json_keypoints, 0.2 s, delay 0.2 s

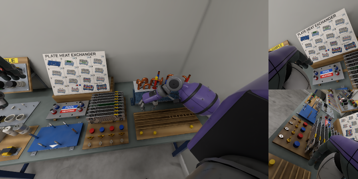R 350 -253 144, 2 0 -100, 49 87 1, 29, tips 14 24 124, 24 68 125, 6 69 125, -10 40 66. L 408 168 444, 0 0 -100, -100 0 0, 96, tips 15 12 123, 21 -106 124, 4 -106 125, -13 -107 122. Base. Head -27 44. Camera 102 -37 609, 64 -33 -70, -46 -89 0
{"right": {"points": [347.1, -253.5, 263.8, 337.5, -275.1, 143.5, 361.7, -231.9, 144.1], "thumb": [14.3, 24.3, 123.9], "index": [24.0, 68.3, 124.9], "middle": [5.7, 69.2, 125.3], "ring": [-9.9, 40.4, 65.5]}, "left": {"points": [408.2, 167.8, 564.1, 350.2, 167.6, 444.1, 466.2, 167.6, 444.1], "thumb": [15.1, 12.0, 123.1], "index": [21.1, -105.7, 124.2], "middle": [4.0, -106.2, 125.3], "ring": [-12.5, -106.9, 121.6]}, "base": [0.0, 0.0, 0.000], "head": [-0.473, 0.769]}

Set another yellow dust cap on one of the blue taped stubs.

{"right": {"points": [300.9, -198.0, 204.6, 287.7, -218.6, 84.6, 315.1, -177.5, 84.7], "thumb": [14.5, 23.6, 123.9], "index": [23.9, 68.4, 124.8], "ring": [-9.9, 40.4, 65.7]}, "left": {"points": [408.1, 167.7, 564.1, 350.2, 167.5, 444.0, 466.2, 167.5, 444.1]}, "base": [0.1, 0.0, 0.000]}
